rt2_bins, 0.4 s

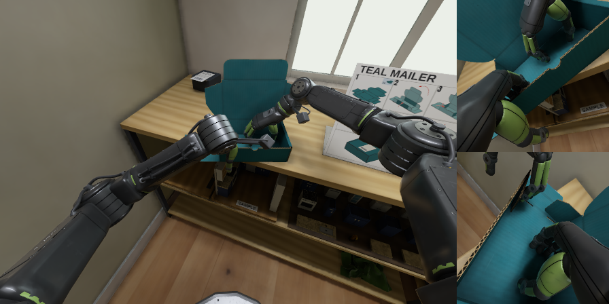R 595 -140 877, 1 1 -100, 10 99 1, 53, tips 15 13 124, 21 82 125, 4 81 125, -13 83 121, -28 85 109. L 492 -26 898, 5 -1 -100, -99 16 -5, 58, tips 15 -11 125, 20 -86 125, 4 -83 125, -13 -83 122, -28 -85 109. Base. Camera 102 -3 1312, 72 -3 -69, -4 -100 0

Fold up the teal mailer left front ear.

0 128 128 128 128 128 128 113 128 128 128 128 128 128 128 128 128 128 128 128 128 128 128 149 155 161 113 101 87 109 128 128 128 128 129 128 128 128 128 128 128 128 128 128 128 128 128 128
